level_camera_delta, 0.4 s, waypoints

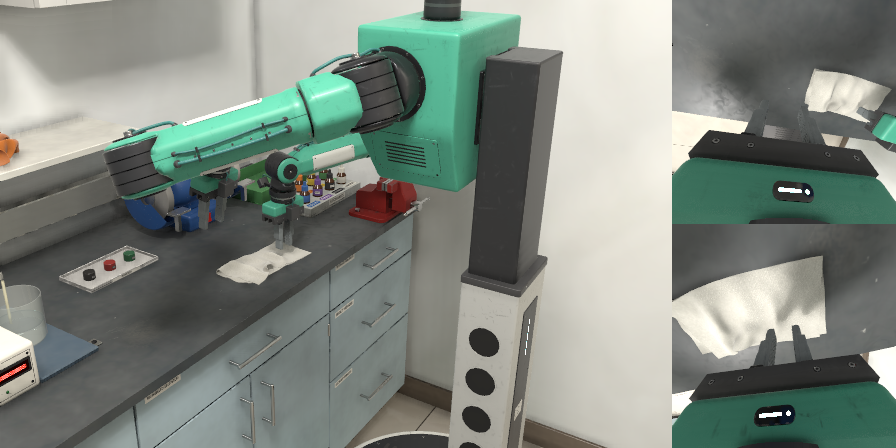R -132 784 1707, 0 100 0, 64 0 77, 24. L -282 636 1506, -14 99 9, 53 0 85, 44. Base. Camera 832, 0 39 92, 100 -1 0

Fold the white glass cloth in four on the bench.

R530502514500500500494 L549568544494500492478 B500500500
